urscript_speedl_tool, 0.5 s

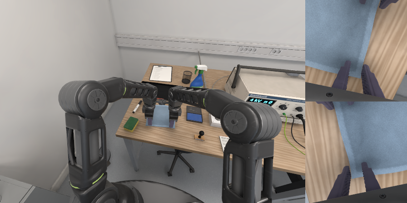R 122 647 452, 0 100 0, 11 0 99, 26. L -15 646 468, 0 100 0, -11 0 -99, 26. Camera 680, 0 70 71, 100 0 0

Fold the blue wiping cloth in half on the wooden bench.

speedl(in_tool([0.006, 0.002, 0.024, 0.02, 0.00, 0.00]), a=5) # right
rq_move(194) # right
speedl(in_tool([-0.001, 0.003, 0.022, 0.00, 0.00, 0.00]), a=5) # left
rq_move(195) # left
